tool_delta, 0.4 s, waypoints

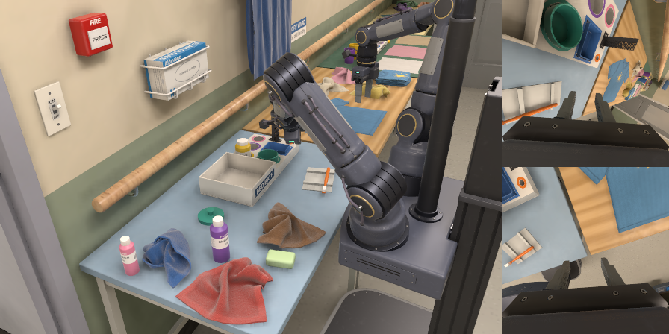R 387 607 1530, 0 100 0, 67 0 74, 58. L 133 678 1370, 24 70 67, 8 -70 71, 36. Base. Camera 830, -2 50 86, 100 4 0

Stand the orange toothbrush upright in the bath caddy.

R500500500 L471460507498502449497 B500500500
